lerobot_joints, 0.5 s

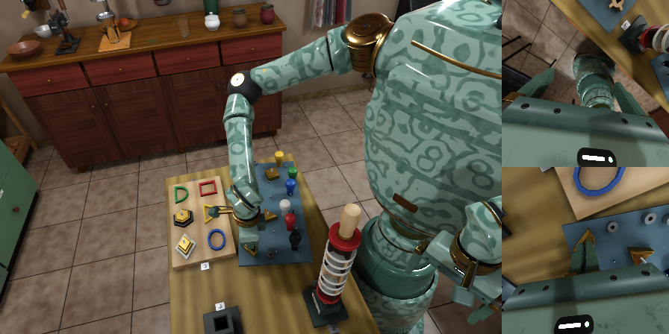R joints 68 45 -97 94 90 -78 112, 434 -243 55, 0 0 -100, -57 -82 0, 5. L joints 90 45 -104 142 102 -99 130, 282 157 220, 4 0 -100, 0 -100 0, 110. Torso joints 383. Base. Camera 687 140 810, -42 -58 -70, -78 63 -6
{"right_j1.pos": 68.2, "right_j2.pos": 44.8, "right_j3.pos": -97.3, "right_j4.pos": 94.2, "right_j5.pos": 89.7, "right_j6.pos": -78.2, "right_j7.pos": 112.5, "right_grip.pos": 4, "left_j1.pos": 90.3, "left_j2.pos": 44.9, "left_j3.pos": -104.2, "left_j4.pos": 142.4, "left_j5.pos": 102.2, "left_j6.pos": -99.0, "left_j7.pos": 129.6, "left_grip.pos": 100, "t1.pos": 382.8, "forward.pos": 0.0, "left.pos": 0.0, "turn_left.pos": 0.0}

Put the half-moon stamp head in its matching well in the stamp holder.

{"right_j1.pos": 70.1, "right_j2.pos": 54.9, "right_j3.pos": -94.4, "right_j4.pos": 92.7, "right_j5.pos": 95.7, "right_j6.pos": -78.5, "right_j7.pos": 104.9, "right_grip.pos": 0, "left_j1.pos": 90.2, "left_j2.pos": 45.0, "left_j3.pos": -104.2, "left_j4.pos": 142.4, "left_j5.pos": 102.2, "left_j6.pos": -99.0, "left_j7.pos": 129.6, "left_grip.pos": 100, "t1.pos": 382.8, "forward.pos": 0.0, "left.pos": 0.1, "turn_left.pos": 0.0}
